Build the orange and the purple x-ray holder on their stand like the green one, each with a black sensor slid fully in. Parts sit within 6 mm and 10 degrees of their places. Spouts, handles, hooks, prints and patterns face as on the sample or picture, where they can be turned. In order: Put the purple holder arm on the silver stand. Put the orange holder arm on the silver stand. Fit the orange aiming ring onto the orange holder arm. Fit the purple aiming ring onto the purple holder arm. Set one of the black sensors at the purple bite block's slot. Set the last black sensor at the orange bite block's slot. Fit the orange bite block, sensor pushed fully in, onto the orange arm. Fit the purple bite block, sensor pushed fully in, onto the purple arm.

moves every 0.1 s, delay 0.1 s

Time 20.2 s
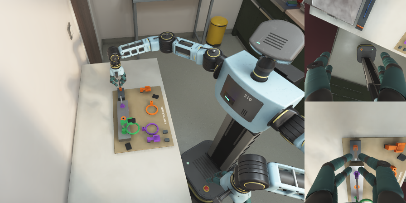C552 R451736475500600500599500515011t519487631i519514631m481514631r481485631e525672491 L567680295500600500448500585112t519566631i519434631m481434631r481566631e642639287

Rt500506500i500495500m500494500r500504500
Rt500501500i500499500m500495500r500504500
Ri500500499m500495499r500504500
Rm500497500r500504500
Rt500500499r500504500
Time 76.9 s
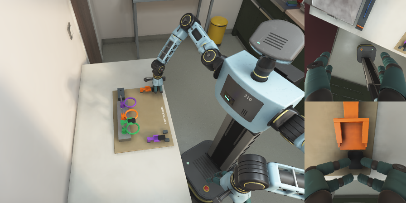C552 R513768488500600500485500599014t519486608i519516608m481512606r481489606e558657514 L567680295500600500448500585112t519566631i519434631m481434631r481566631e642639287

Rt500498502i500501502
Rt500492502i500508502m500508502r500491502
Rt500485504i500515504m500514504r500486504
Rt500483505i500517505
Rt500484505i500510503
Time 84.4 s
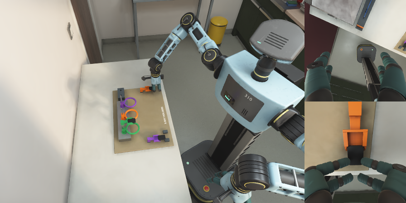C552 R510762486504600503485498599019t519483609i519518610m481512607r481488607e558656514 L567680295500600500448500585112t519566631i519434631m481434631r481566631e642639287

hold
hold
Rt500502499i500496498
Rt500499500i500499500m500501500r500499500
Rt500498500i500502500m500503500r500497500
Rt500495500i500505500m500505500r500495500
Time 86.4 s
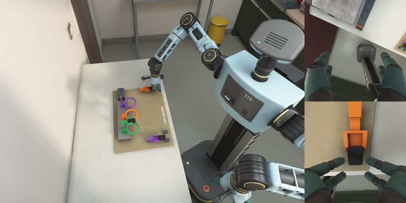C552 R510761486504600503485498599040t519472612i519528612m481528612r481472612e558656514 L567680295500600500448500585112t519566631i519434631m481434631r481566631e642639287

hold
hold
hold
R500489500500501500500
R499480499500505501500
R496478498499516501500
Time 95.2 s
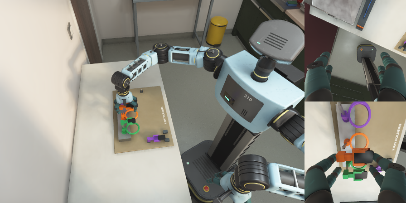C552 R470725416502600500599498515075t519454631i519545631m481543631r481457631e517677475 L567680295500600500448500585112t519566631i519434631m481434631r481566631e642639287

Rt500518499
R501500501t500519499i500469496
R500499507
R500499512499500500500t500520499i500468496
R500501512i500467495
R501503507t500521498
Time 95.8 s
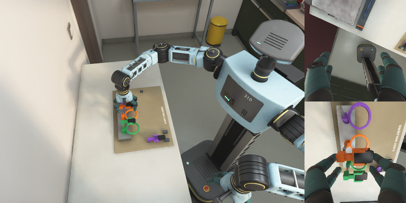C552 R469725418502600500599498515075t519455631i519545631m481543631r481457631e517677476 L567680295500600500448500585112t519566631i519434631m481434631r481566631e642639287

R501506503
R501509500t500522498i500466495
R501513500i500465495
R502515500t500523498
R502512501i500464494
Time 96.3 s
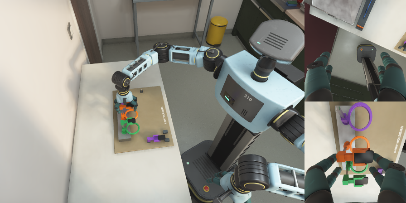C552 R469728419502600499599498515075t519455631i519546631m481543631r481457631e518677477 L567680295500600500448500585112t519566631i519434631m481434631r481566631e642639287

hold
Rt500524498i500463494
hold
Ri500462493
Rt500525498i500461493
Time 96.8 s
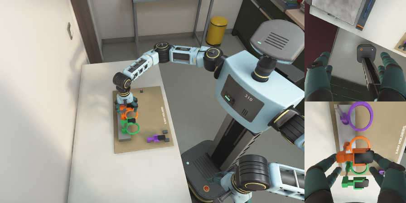C552 R469730419501600499599499515074t519455631i519546631m481543631r481457631e518678477 L567680295500600500448500585112t519566631i519434631m481434631r481566631e642639287

hold
R501507501i500460493
R500513501t500526497i500460492
R500515501i500459492
R500513501t500527498
R501509501499500498500i500458492
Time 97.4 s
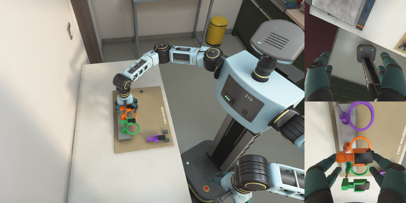C552 R469732419501600499599499515074t519456631i519546631m481543631r481457631e518679477 L567680295500600500448500585112t519566631i519434631m481434631r481566631e642639287

Ri500458491
Rt499528497i500457491
hold
Rt500496500i500503500m500505499r500494499
Rt501482500i500517500m500517500r500482500
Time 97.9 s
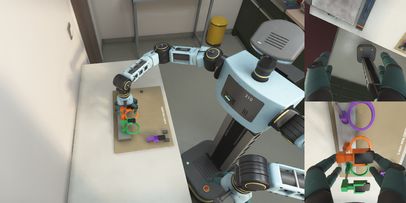C552 R469733419501600499599499515074t518455631i519546631m481543631r481457631e518679477 L567680295500600500448500585112t519566631i519434631m481434631r481566631e642639287

Rt501476500i500522500m500521500r500479500
Ri500522498m500518500r500482500
Rt500492499i500510499
Rt500501500i500501500
hold
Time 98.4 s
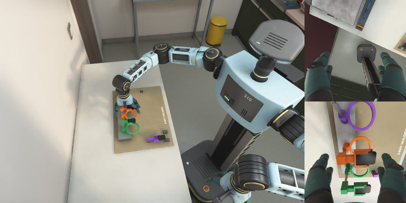C552 R469734419503600499599498515112t519432631i519569630m481565631r481435631e518679477 L567680295500600500448500585112t519566631i519434631m481434631r481566631e642639287

hold
hold
R502488499
R504476498
R512466492500500501500
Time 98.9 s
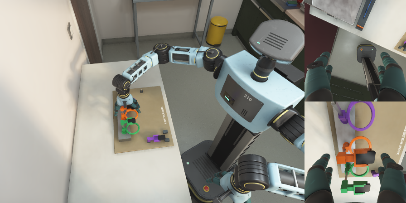C552 R469731419503600499599497515112t519434631i519567631m481566631r481434631e518679477 L567680295500600500448500585112t519566631i519434631m481434631r481566631e642639287

R520464485
R530469476500499501500
R538476470500499502500
R546484465501498502500
R550490461501498502500
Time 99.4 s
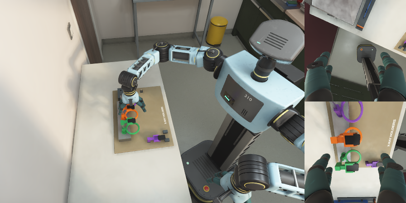C552 R479720411500600499599500515112t519434631i519567631m481566631r481434631e518676477 L567680295500600500448500585112t519566631i519434631m481434631r481566631e642639287

R553498459500498502500
R554507458
R551520461500499501500
R547532464500499501500
R539545470500499501500e498518479
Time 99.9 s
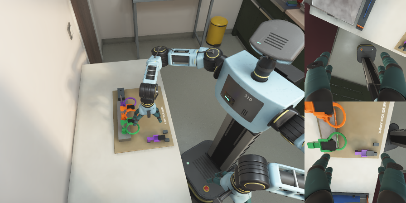C552 R502724393497600500598503518112t519434631i519567631m481566631r481434631e515680468 L567680295500600500448500585112t519566631i519434631m481434631r481566631e642639287

R531554477499499501500
R522560484
R515561490
R509554495
R505543499
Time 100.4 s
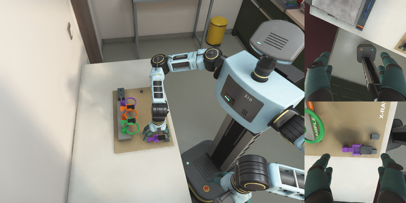C552 R511745385496600500598504518112t519434631i519566631m481566631r481434631e516687463 L567680295500600500448500585112t519566631i519434631m481434631r481566631e642639287

R502527501
hold
R501504501
hold
hold
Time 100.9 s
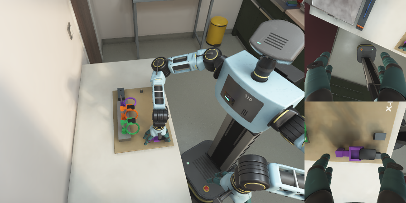C552 R511754385496600499598504518112t519434631i519566631m481566631r481434631e517692462 L567680295500600500448500585112t519566631i519434631m481434631r481566631e642639287

hold
hold
hold
R500499502
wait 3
R501508501
R501516500
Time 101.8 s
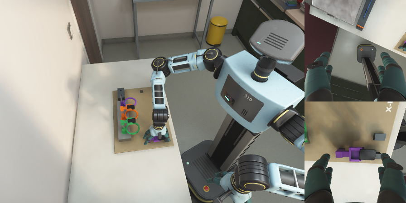C552 R511754385496600499598504518112t519434631i519566631m481566631r481434631e517692462 L567680295500600500448500585112t519566631i519434631m481434631r481566631e642639287

R501518500
R501514500
R500508501500500500500
hold
hold
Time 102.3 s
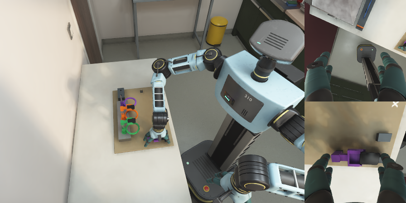C552 R511760385496600499598504518112t519434631i519566631m481566631r481434631e518694462 L567680295500600500448500585112t519566631i519434631m481434631r481566631e642639287

hold
Rt500506500i500494500m500494500r500506500
R500500501t500508501i500493501m500493501r500507501
R499500501t500507502i500488503m500488503r500512503
Rt500503499i500497499m500498499r500502499
R498499500t500499499i500502499m500499498r500501498
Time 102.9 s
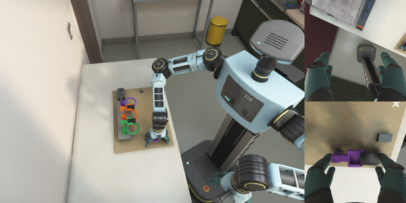C552 R511760385496600499598504519104t519441632i519561632m481558633r481442633e518694462 L567680295500600500448500585112t519566631i519434631m481434631r481566631e642639287

Rt500497499i500503499m500501498r500499498
Rm500498499r500502499
Rt500502501i500496502m500497501r500503501
Rt500515502i500478504m500481503r500519503
Rt500526502i500461503m500465501r500535501
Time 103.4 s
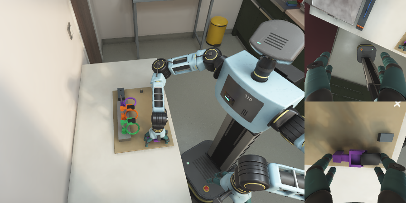C552 R510760385496600499598504519106t519441632i519562631m481556632r481444632e518694461 L567680295500600500448500585112t519566631i519434631m481434631r481566631e642639287

Rt500530500i500452499m500457496r500543496
Ri500459498m500468495r500532495
Rt500498499i500504497m500525498r500475498
Rt500495498i500516495
Rt500495498i500517495
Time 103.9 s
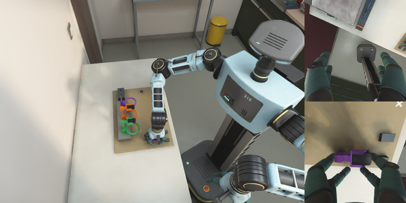C552 R510760385496600499598504519078t519449632i519543634m481529633r481471633e518694461 L566681295500600500448500585112t519566631i519434631m481434631r481566631e642639287

Rt500497499i500509498
Rt500502500i500499500m500504499r500496499
Rt500503500r500500499
Rt500504500
Rt500504500
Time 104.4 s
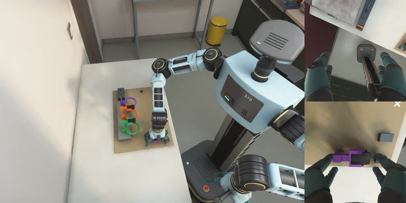C552 R510760385496600499598504519091t519446630i519553631m481552631r481448631e518694461 L567680295500600500448500585112t519566631i519434631m481434631r481566631e642639287

Rt500504501
hold
Rt500504501
hold
Rt500505501
hold
Rt500503501i500495500m500495500r500506500
R500499499501503498500t500502500m500491499
R499498498501505497500t500501500i500495500m500496500
R497498498t500501500i500495500m500496500r500505500
R496499499i500495500m500497500r500504500
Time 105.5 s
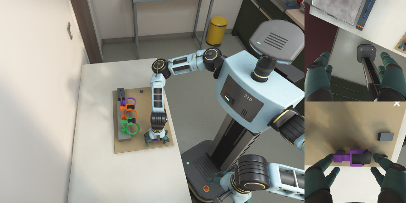C552 R510760385498600500599502516084t519447631i519548631m481546631r481453631e518694460 L567680295500600500448500585112t519566631i519434631m481434631r481566631e642639287

R496500500t500508501i500490500m500489500r500510500
R497500501t500519500i500476498m500474497r500525498
R498499501t500528498i500461493m500462492r500537492
R499496501i500460492r500532492
R500486501t500504500i500497500m500518501r500482501
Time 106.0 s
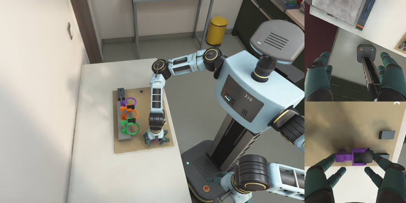C552 R509760384499600500599501514075t519454631i519545631m481524630r481475630e518694460 L567680295500600500448500585112t519566631i519434631m481434631r481566631e642639287

R500474501t500505500m500530505
R500463502i500496500
R499457503500499500500t500506500i500494500r500486501
R497454506t500506500i500492501
R494452510t500507500i500491500
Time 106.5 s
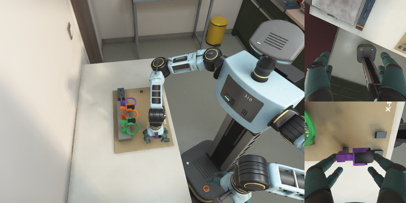C552 R508749385499600500599501514077t519455631i519548631m481541631r481460631e517690461 L567680295500600500448500585112t519566631i519434631m481434631r481566631e642639287

R489452516t500507500i500490501
R485453522i500489501
R479458530500500499500t500508501i500488501
R474463537i500486501
R468472544t500508500i500485500
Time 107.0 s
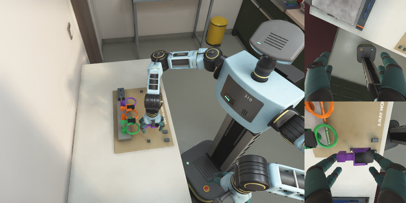C552 R503730391499600500599501515076t519455631i519548631m481543631r481458631e516683467 L567680295500600500448500585112t519566631i519434631m481434631r481566631e642639287

R463479549500500499500t500509500
R460488554i500484500
R458493557501500499500i500483500
R458497558501500499500t500510500i500482499
R457499559i500481499
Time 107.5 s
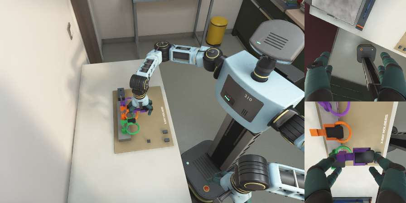C552 R488722411501600500599499515076t519455631i519547631m481543631r481458631e519677480 L567680295500600500448500585112t519566631i519434631m481434631r481566631e642639287

R457502559t500511500i500480499
R459504556501500500500
R465506547t500512499i500479498
R474507536500500500500i500478498
R485506522i500477498
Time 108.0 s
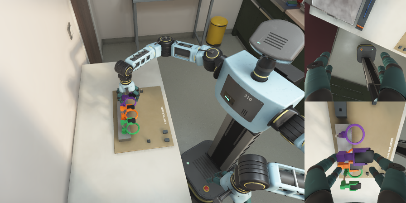C552 R469723436503600500599498515075t519455631i519547631m481543631r481458631e523675488 L567680295500600500448500585112t519566631i519434631m481434631r481566631e642639287

Rt500513500i500477498
R499501503t500514500i500477498
Ri500476498
Rt499515500
R501499500t499516500i500475498
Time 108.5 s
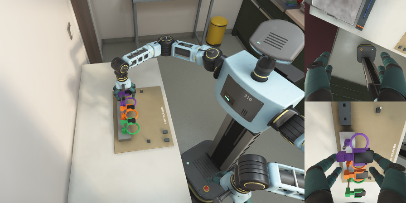C552 R466725440502600500599498515075t519455631i519546631m481543631r481458631e524675488 L567680295500600500448500585112t519566631i519434631m481434631r481566631e642639287

R501499503501500500500i500474498
R500499508t500517499i500474497
R500501510502501500500i500473497
R500503507t501518499i500472497
R501505503
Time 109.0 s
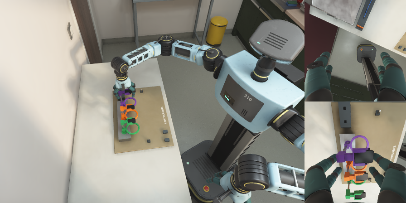C552 R465725442502600501599497515075t518455631i519546631m481543631r481458631e524675489 L567680295500600500448500585112t519566631i519434631m481434631r481566631e642639287

R501508501500500500500t501518499i500471497
R501511500t500519499i500470496
R501514500t500519499
R502513500t500520499i500469496
R502509500
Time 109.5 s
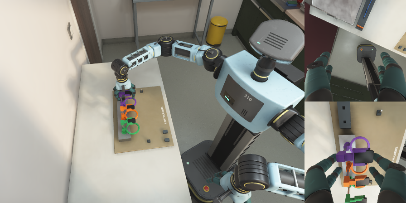C552 R465729442502600501599497515075t519455631i519546631m481543631r481458631e524676489 L567680295500600500448500585112t519566631i519434631m481434631r481566631e642639287

Ri500468496
Rt500521499i500467496
Ri500467495
Rt500522499i500466495
R501504501
R501509501i500465495
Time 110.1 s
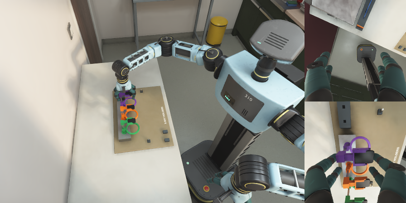C552 R465730442501600502599498515075t519455631i519546631m481543631r481458631e524676489 L567680295500600500448500585112t519566631i519434631m481434631r481566631e642639287

R500514501t500523498i500464494e499501498
R500514501e499501498
Ri500463494e499501498
Rt500524498
Ri500462493
